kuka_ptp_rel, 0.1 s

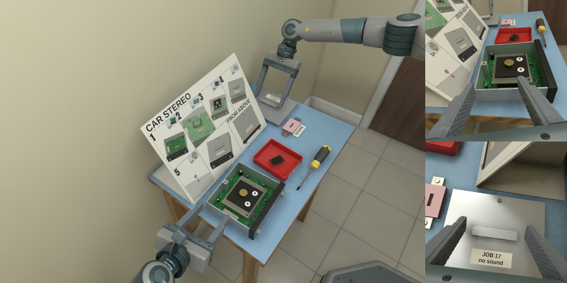R joints 72 40 -82 44 -65 75 -90, 746 -373 45, 4 52 -86, 100 -8 0, 97. L joints 34 37 -28 86 102 -74 114, 641 167 99, 9 -88 -47, -99 -10 0, 70. Torso joints 713. Base. Camera 406 423 815, 40 -50 -77, -82 -56 -7

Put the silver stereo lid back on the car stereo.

R: PTP_REL {A1 -0.06, A2 0.01, A3 0.02, A4 0.03, A5 -0.01, A6 -0.05, A7 -0.02}
